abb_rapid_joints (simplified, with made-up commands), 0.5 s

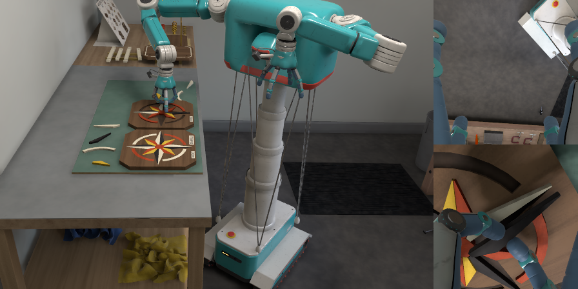R joints 45 81 -75 129 64 -64 -71, 311 -351 38, 5 1 -100, -70 71 -3, 9, tips 0 -11 112, 86 0 116, 0 11 111, -85 0 116. L joints 79 58 -54 113 -81 103 -18, 405 207 293, 0 0 -100, 0 -100 0, 126, tips 0 73 123, 73 0 123, 0 -73 123, -73 0 123. Torso joints 541. Base. Camera 1548 732 793, -73 -47 -50, -57 82 5
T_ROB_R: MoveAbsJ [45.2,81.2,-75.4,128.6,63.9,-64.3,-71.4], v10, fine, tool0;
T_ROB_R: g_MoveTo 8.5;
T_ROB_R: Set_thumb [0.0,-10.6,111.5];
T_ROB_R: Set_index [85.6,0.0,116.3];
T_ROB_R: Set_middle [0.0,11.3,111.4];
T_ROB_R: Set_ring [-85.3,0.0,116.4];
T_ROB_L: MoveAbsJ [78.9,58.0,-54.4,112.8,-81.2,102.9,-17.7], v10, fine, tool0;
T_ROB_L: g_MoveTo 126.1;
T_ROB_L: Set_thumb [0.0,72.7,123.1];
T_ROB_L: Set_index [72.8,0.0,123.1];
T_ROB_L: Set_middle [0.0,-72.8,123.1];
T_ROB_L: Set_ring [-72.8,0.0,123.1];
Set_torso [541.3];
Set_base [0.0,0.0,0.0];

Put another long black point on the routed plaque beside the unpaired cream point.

T_ROB_R: MoveAbsJ [44.4,80.2,-75.9,128.3,61.1,-64.6,-70.0], v20, fine, tool0;
T_ROB_R: g_MoveTo 0.0;
T_ROB_R: Set_thumb [0.0,-7.6,109.4];
T_ROB_R: Set_index [85.8,0.0,116.1];
T_ROB_R: Set_middle [0.0,7.3,108.4];
T_ROB_R: Set_ring [-85.4,0.0,116.3];
Set_base [0.1,0.0,0.0];
